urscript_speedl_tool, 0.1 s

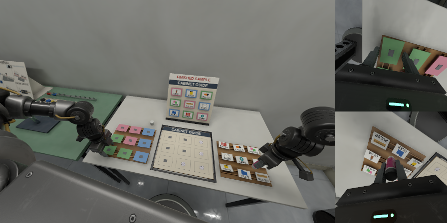R 417 534 176, 0 100 0, -87 0 -49, 25. L -338 617 283, 0 100 -1, 14 1 99, 63. Base. Head 16 47. Camera 638, 0 73 68, 100 0 0

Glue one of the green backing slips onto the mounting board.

speedl(in_tool([0.000, 0.000, 0.000, 0.00, 0.00, 0.00]), a=5) # right
rq_move(255) # right
speedl(in_tool([0.000, 0.000, 0.000, 0.00, 0.00, 0.00]), a=5) # left
rq_move(145) # left
set_base([0.000, 0.000, 0.00])
set_head([0.00, 0.00])
